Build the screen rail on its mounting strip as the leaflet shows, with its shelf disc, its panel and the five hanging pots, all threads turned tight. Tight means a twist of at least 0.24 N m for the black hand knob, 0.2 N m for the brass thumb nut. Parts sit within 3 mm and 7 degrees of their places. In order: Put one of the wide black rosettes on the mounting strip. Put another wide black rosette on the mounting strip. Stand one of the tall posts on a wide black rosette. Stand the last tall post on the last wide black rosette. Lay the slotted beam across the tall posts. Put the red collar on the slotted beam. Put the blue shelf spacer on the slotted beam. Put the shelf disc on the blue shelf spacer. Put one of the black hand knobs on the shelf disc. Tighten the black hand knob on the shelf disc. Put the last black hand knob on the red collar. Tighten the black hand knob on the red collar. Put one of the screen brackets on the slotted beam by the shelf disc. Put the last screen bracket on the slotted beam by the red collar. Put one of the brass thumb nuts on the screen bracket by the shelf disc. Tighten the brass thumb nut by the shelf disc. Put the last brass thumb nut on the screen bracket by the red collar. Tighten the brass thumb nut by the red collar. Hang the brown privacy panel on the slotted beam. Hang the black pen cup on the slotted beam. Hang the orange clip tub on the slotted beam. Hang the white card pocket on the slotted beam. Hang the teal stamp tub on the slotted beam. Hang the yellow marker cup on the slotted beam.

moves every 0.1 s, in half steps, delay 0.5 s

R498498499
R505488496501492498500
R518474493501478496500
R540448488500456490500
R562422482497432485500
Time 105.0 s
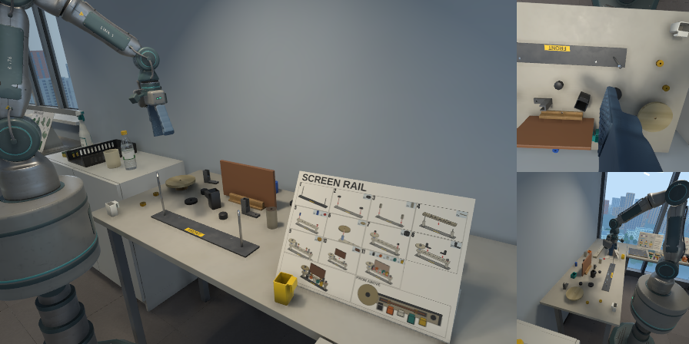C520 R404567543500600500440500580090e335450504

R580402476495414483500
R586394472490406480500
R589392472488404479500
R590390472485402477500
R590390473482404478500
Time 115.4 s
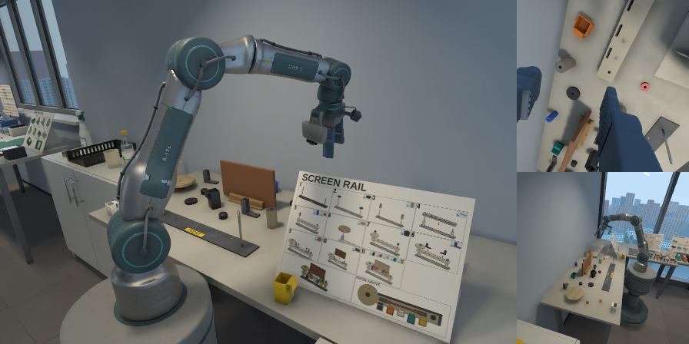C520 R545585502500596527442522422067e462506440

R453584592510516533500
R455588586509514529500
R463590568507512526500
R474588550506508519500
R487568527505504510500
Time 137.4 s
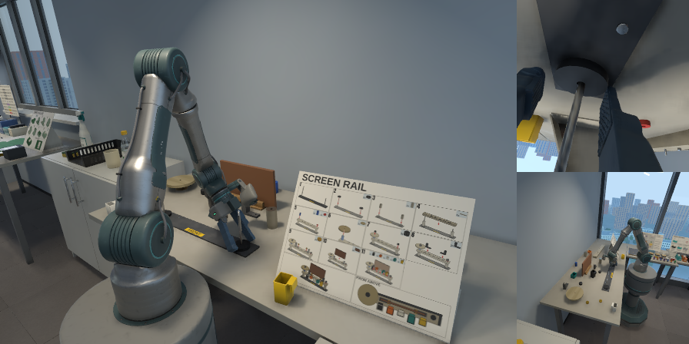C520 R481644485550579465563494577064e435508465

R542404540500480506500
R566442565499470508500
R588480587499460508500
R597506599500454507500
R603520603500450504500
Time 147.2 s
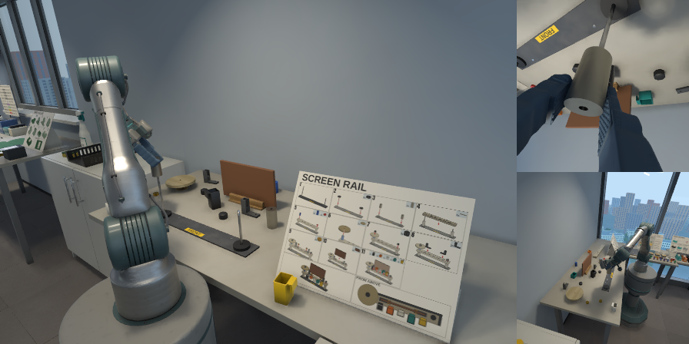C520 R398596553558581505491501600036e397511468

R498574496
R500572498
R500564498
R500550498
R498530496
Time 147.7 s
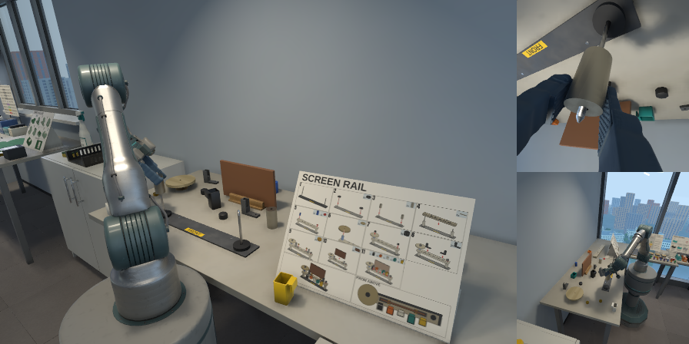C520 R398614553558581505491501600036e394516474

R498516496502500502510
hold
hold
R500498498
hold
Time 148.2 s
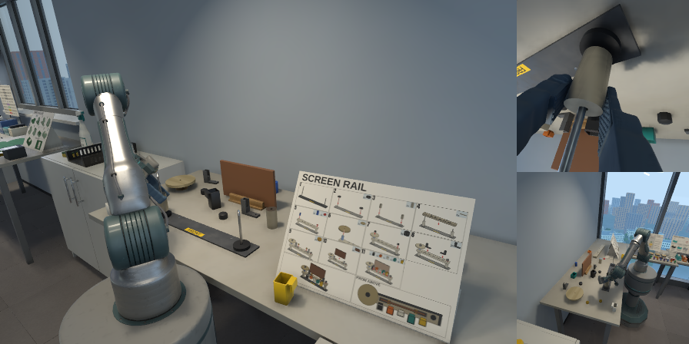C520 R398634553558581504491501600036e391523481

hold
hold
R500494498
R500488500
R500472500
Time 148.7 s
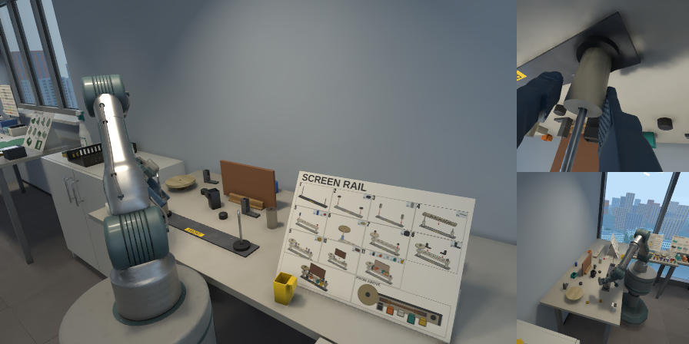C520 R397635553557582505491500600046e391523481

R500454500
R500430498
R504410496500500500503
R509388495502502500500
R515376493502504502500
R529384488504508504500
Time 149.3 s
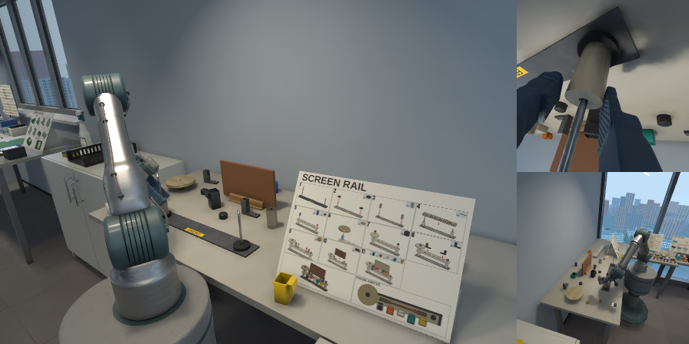C520 R398632554557582505491500600046e392522481

R547406483505512508500
R575448473509518512500
R600488463514524516500
R616514457515528519500
R620524457514530521500
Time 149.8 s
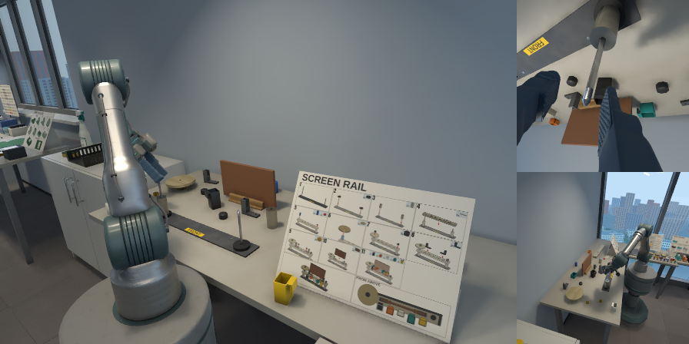C520 R400606553556583505492499600049e397513471

R620526457514532520500
R621528456512532522500
R622526455511532522500
R622526455510534520500
R621526456508534518500
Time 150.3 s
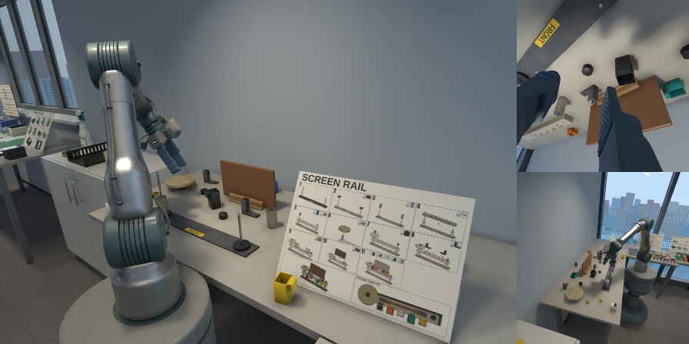C520 R423599546545589504513489599049e411504458

R622528456506534520500
R623528456505534520500
R623526457505534521500
R622526456503534520500
R620526459502534517500
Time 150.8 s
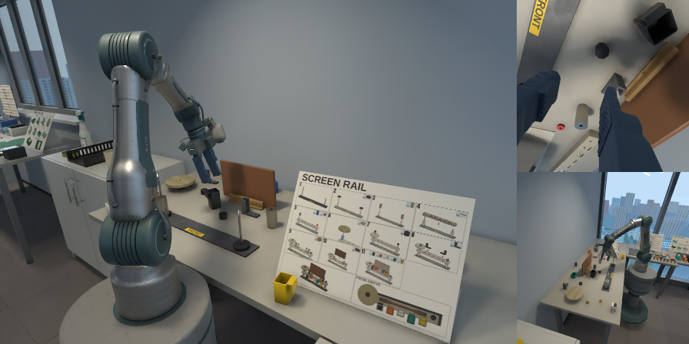C520 R458608534526597502546486587049e426500449

R608530462501530516500
R590532466499526513500
R558530477499516507500
R528522489500508503500
R508510496500502500500
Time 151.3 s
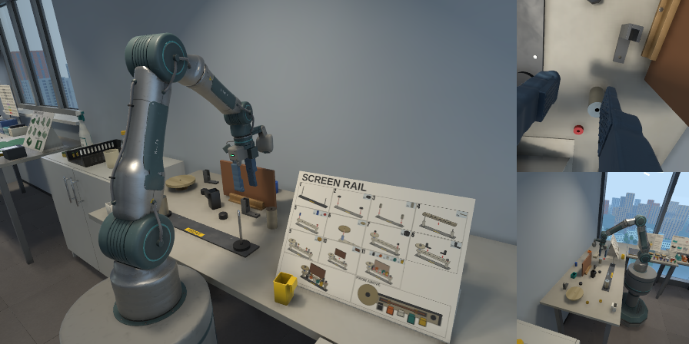C520 R490615523507600501573494568049e442503452

hold
hold
hold
hold
R498498499
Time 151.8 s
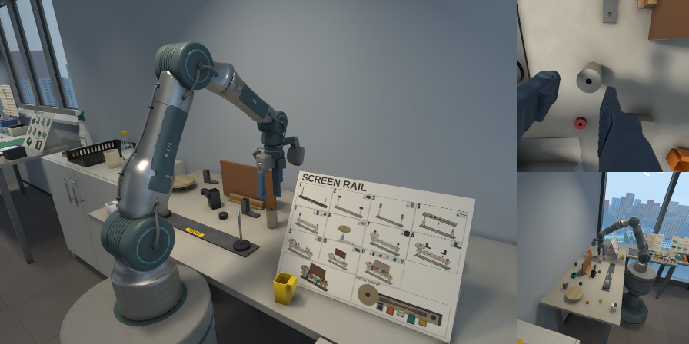C520 R504622518499600500582500558049e452507455

R497498500
hold
hold
hold
R498508499
R498520499
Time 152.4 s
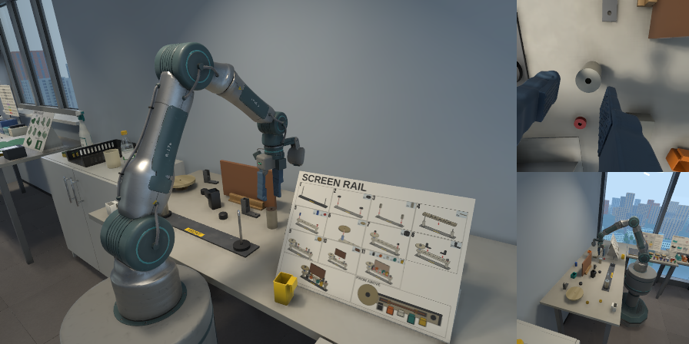C520 R504622518500600500581500558049e452508455

R498538499
R500550497
R500556497
R500550497
R495538497
R493526495
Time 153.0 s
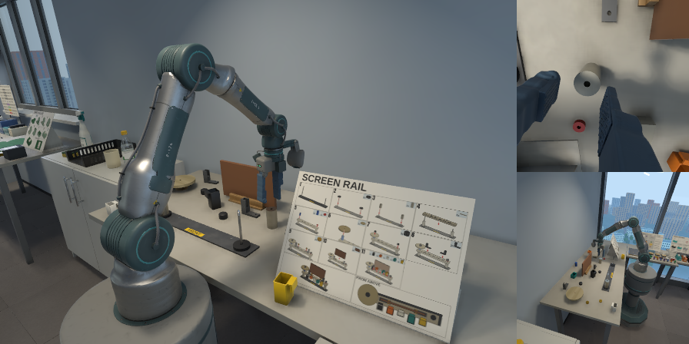C520 R504625518500600500581500558049e453508456

R493514495
R498506496
hold
hold
R498496499500500500479
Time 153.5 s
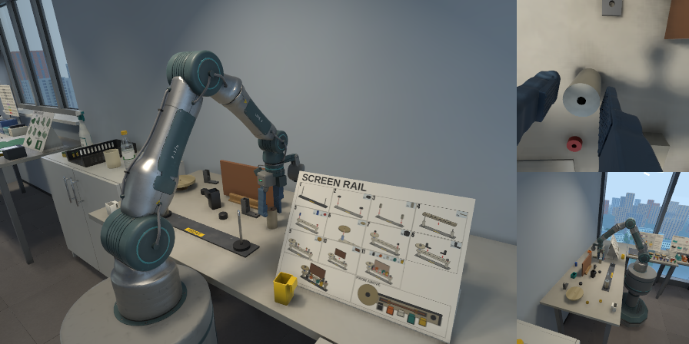C520 R504639518500600500581500558049e457512462

hold
hold
R500498497
hold
hold
hold
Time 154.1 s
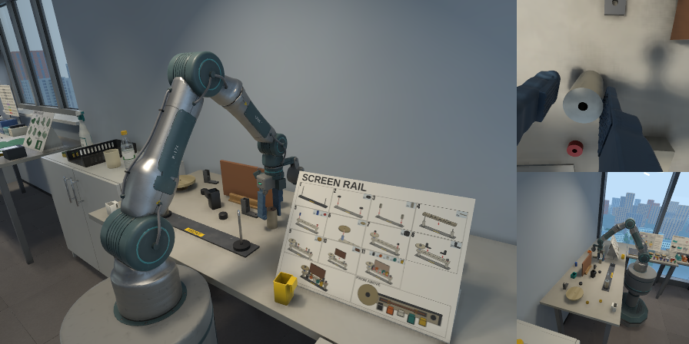C520 R503640518500600500581500558045e457513462

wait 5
R501490496
R497478493
R489452485
R476428471
R464402455
R456390442
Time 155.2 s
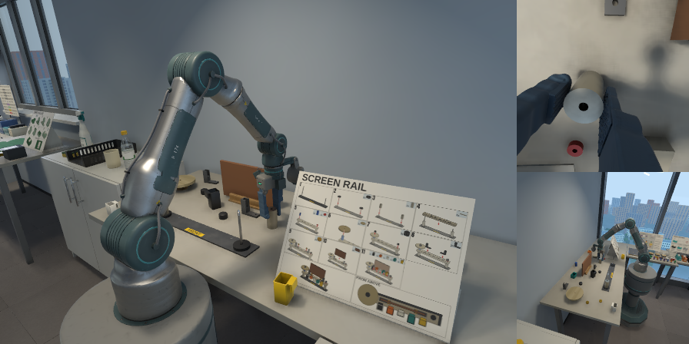C520 R503640518500600500581500558037e457513462

R449384434
R447386433
R443400428
R439420423
R439460423
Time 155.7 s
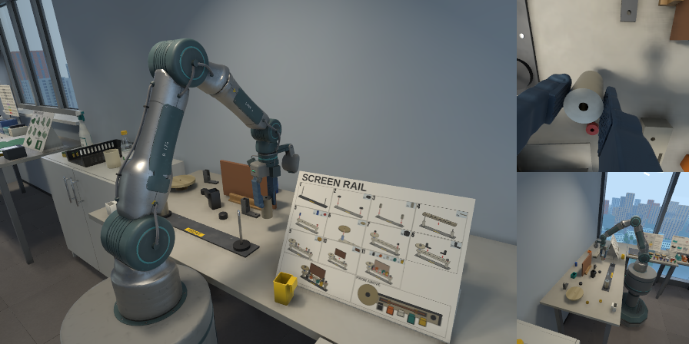C520 R498623511501600500581499558037e449505453

R447494433
R467516457
R483516478
R493510493
hold
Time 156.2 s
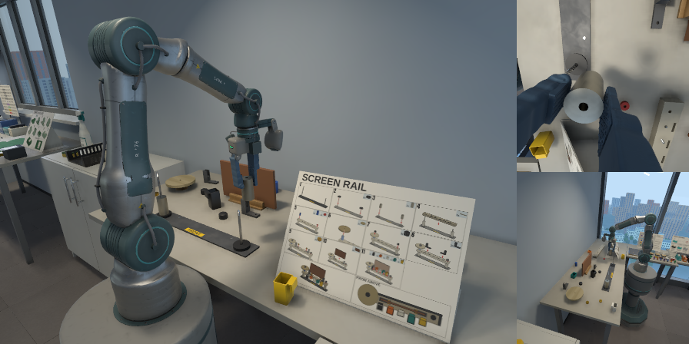C520 R484599493501600501581499558037e429496428

hold
R500496497
hold
R500498500
R499502502
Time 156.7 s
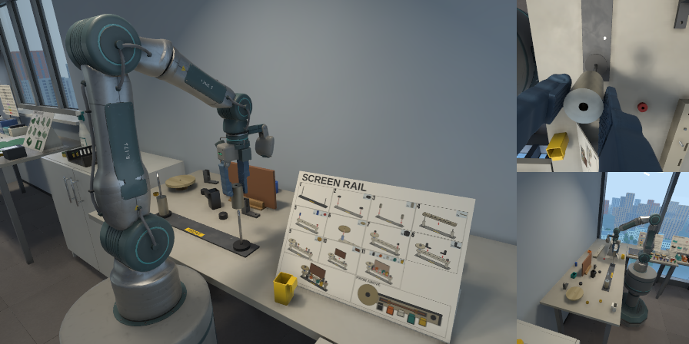C520 R478602485500600500581500558037e423495420

R497506500
R498510499
R498514499
R498514499
R498510499
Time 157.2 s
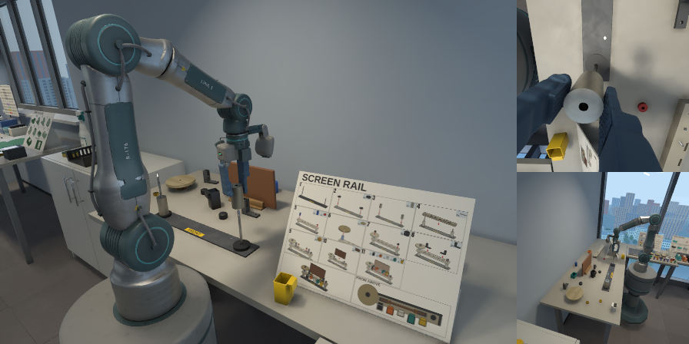C520 R478602486500600500581500558037e423495420

R498506499
hold
hold
hold
hold
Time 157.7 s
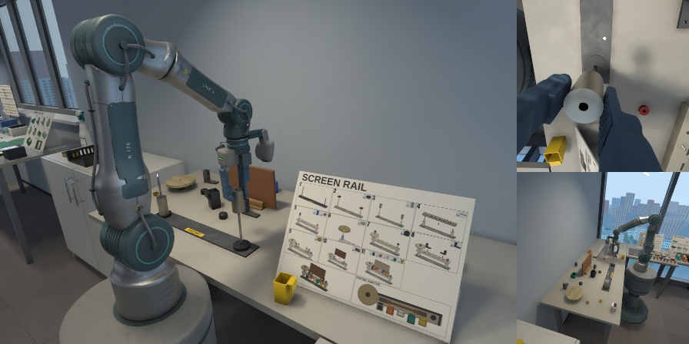C520 R478606486500600500581500558037e424495422

R500504497
R500516497
R498536499
R498552499
R498562499
R500566497
R498566499
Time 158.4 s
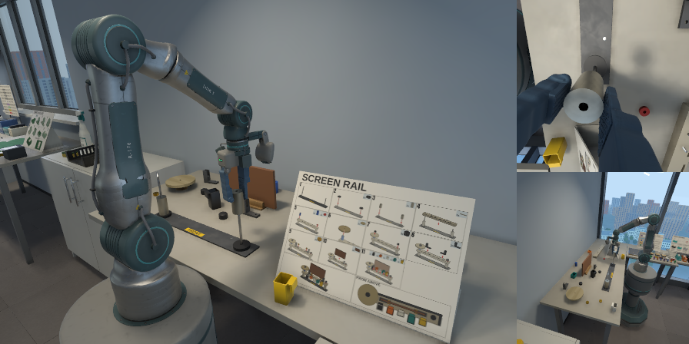C520 R478608486500600500581500558037e425495423

R497564498
R497552498
R500540497
R500522497
R498512499500500500510
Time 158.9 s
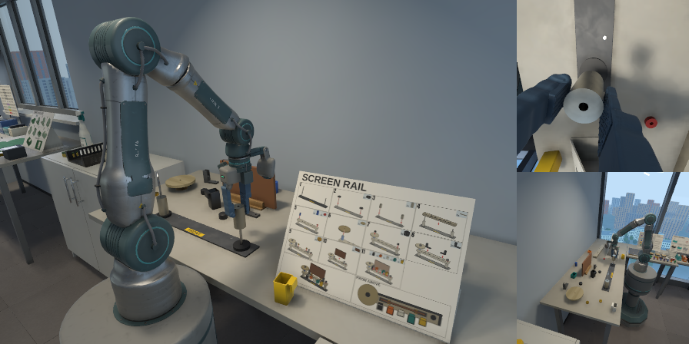C520 R478622486500600500581500558037e430496430

R498502499500500500509
hold
hold
hold
hold
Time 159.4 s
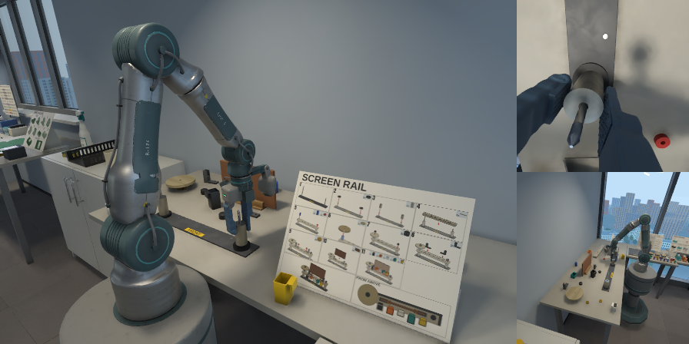C520 R478635486500600500581500558037e437498438

R500494500
R500488500
R501474498
R501456498
R504430501
R509412504500500500522
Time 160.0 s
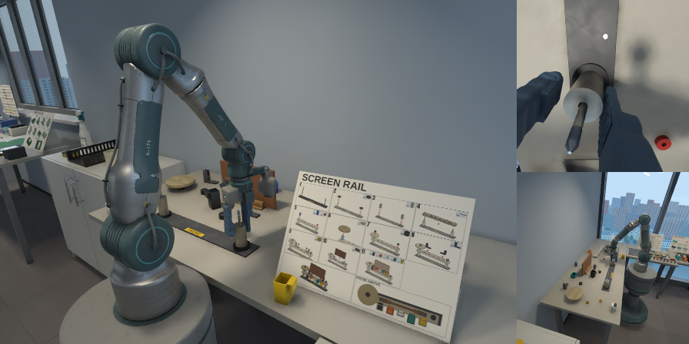C520 R477635486500600500581500558046e437498438

R526406509
R547412516500498500500
R580440530500496500500
R604470540500496500500
R621498544500496500500
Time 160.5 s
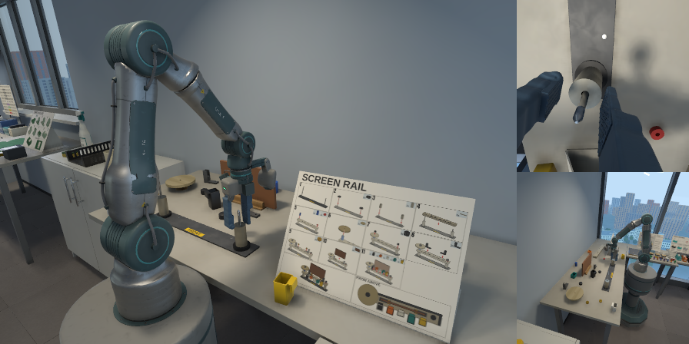C520 R478627486500600500581500558046e433497433

R627508544500494500500
R628514539498494499500
R630516538500494497500
R630516532501494498500
R631518526501494498500
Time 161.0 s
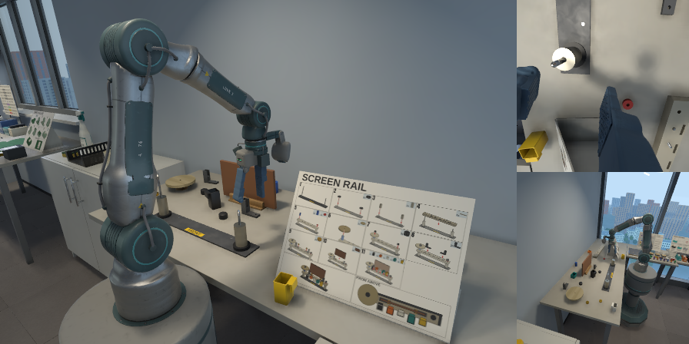C520 R494609492500600500580500560068e436497433

R635520516503494497500
R634522506501492496500
R631522489500492497500
R629524473500490497500
R621526451501490499500
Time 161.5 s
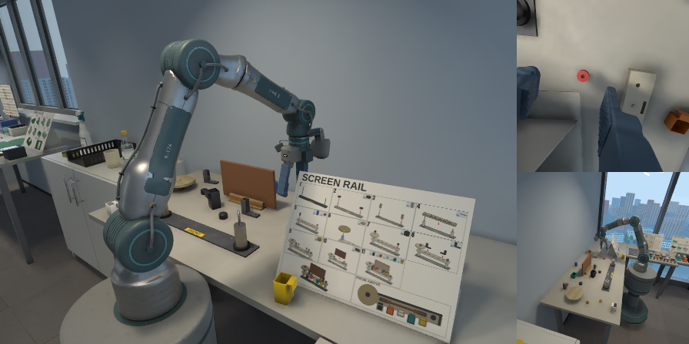C520 R530613503499600499577502564068e464511451

R612528435501490499500
R595532430501492499500
R576534435500492497500
R545530455
R521524475500498497500
